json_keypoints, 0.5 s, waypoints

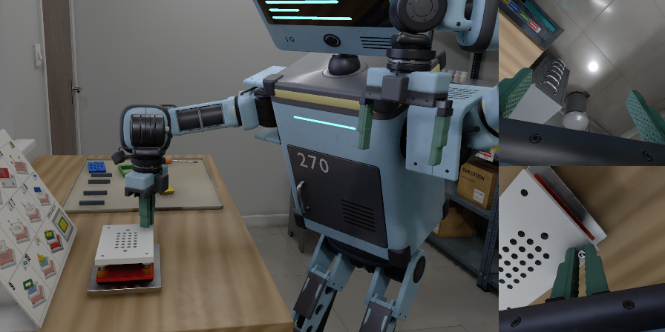R 465 -234 87, 0 -3 -100, -87 -49 1, 9. L 332 277 338, 0 0 -100, 0 100 0, 110. Base. Camera 994 616 491, -68 -68 -26, -72 70 5
{"right": {"points": [465.1, -230.4, 206.6, 477.6, -226.5, 86.4, 452.5, -240.8, 86.8]}, "left": {"points": [331.9, 276.8, 457.7, 331.8, 341.9, 337.7, 331.8, 211.9, 337.7]}, "base": [0.0, 0.0, 0.000]}

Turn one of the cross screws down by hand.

{"right": {"points": [463.8, -229.9, 207.3, 485.8, -233.3, 87.3, 441.9, -233.3, 87.3]}, "left": {"points": [331.5, 276.9, 457.6, 331.4, 342.0, 337.6, 331.4, 212.0, 337.6]}}
